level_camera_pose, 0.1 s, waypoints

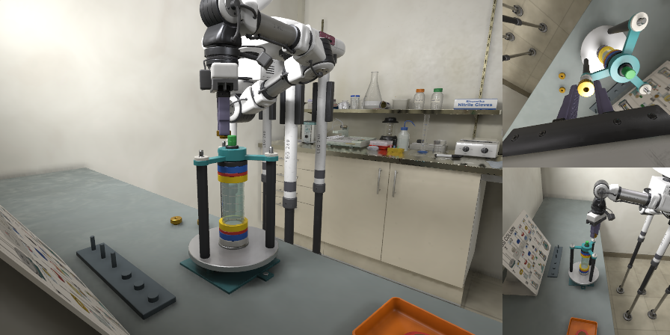R -57 44 599, 0 100 0, 18 0 -98, 27. Base. Camera 302, 0 20 98, 100 0 0
R486511400500600500518500402027 B500500500

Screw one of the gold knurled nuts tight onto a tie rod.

R486511400500600500521500402019
